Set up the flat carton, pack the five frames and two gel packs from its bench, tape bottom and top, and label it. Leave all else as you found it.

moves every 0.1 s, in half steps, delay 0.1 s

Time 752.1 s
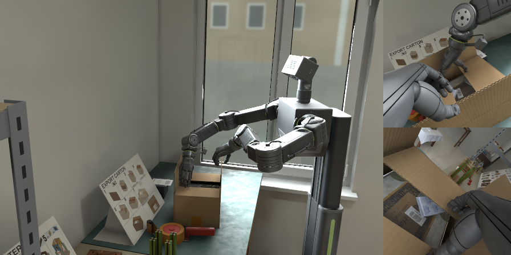C515 R502683672500600500485500401081t513492603i518590604m503590605r490590602l476588586e557623745 L541651660501595532600502492022t513478605i518443605m503443605r490443602l477441592e576612568

hold
hold
Rm501500500
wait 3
Rm500499499
L502508500
R502502500m500499500 L502526498
L504546498
R502502500500502500500 L504558498
L504554498
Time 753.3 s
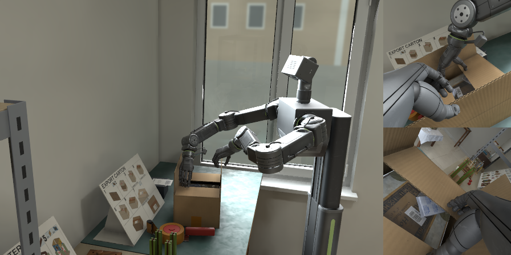C515 R503683672500600500485500401081t513492603i518590604m503590605r490590602l476588586e556623745 L541656660501595532600502492022t513478605i518443605m503443605r490443602l477441592e576615568

L502536498
hold
Rm500499501 L502506500
L502502500
hold
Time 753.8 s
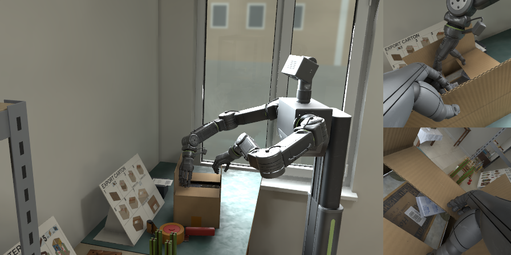C515 R502683672500600500484500401081t513492603i518590604m504590605r490590602l476588586e556623745 L541661659501595532600502492022t513478605i518443605m503443605r490443602l477441592e577617568

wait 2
Lt500494500i500504500m500504500r500505500l500505500
hold
Lt500494500i500504500m500504500r500505500l500505500
Lt500494500i500505500m500505500r500505500l500505500
Lt500495500r500505500l500505500
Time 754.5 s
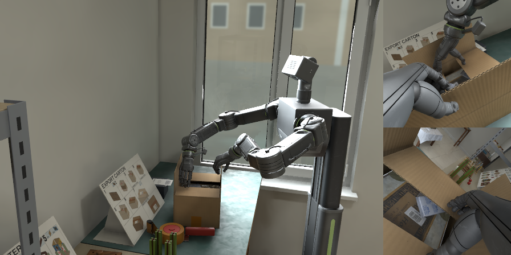C515 R502683672500600500484500401081t513492603i518590604m504590605r490590602l476588586e556623745 L541662659501595532600502492012t513472605i518447605m503447605r490448602l477446592e577617568

Lt500495500i500505500m500505500r500505500l500505500
Lt500494500i500505500m500505500r500506500l501505500
Li500505500m500505500r500506500l501505500
Lt500499499i500505500m500505500r500501499l500505500
Lt500495499i500503500m500501500r500502499l500504500
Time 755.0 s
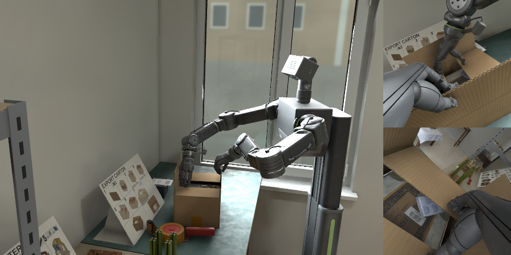C515 R502683672500600500484500401081t513492603i518590604m504590605r490590602l476588586e556623745 L541661659501595532600502492001t513467606i518454606m503454606r489454603l477454592e577617568

Lt501487496i500503499m500501499r500503499l500501500
Lt502480493i499505497m500502498r500502499l501501500
Lt502477490i499507496m500504498r501503499l501502499
Li499508496r501504498
L494502500500498496500
